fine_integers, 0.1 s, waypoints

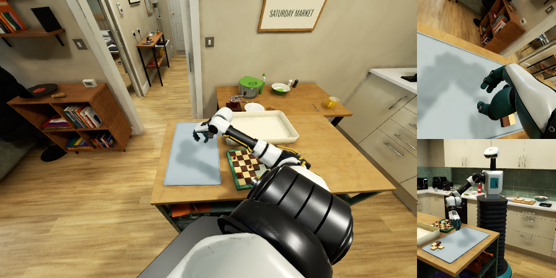R 452 -399 95, 5 -2 -100, 93 36 4, 26, tips 15 26 124, 24 68 125, 6 68 125, -10 40 66, -22 39 59. Base. Head -44 47. Camera 47 -61 668, 49 -47 -73, -70 -72 0
45200,-39863,9542,17486,25412,182,2620,1474,2643,12411,2404,6767,12528,620,6761,12524,-967,4041,6611,-2170,3932,5947,0,0,0,-7703,8181

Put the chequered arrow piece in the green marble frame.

47028,-42027,9556,18115,25021,36,2671,1470,2653,12411,2403,6801,12532,622,6854,12539,-966,4040,6619,-2150,3935,5914,4,0,2,-7613,8159
